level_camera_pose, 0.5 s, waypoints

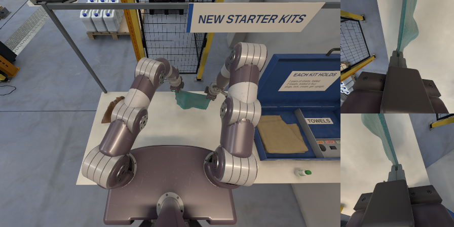R 258 750 525, 3 95 31, 31 -31 90, 4. L 57 749 577, 21 94 25, -29 31 -91, 4. Base. Head 0 62. Camera 1761, 0 88 47, 100 0 0
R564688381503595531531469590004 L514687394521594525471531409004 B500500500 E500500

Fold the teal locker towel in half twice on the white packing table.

R569687385505594534532466588000 L516687396522594526471532410000
